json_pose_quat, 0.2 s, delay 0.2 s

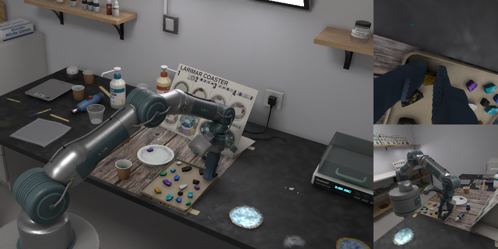R 536 -402 17, -34 7 -94, -92 18 35, 15. Base. Camera -878 -606 1034, 85 18 -49, 24 -97 5
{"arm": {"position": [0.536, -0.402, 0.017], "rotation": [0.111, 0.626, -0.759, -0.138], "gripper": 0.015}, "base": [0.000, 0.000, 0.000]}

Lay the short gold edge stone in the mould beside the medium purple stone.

{"arm": {"position": [0.536, -0.402, 0.024], "rotation": [0.111, 0.626, -0.759, -0.139], "gripper": 0.010}}
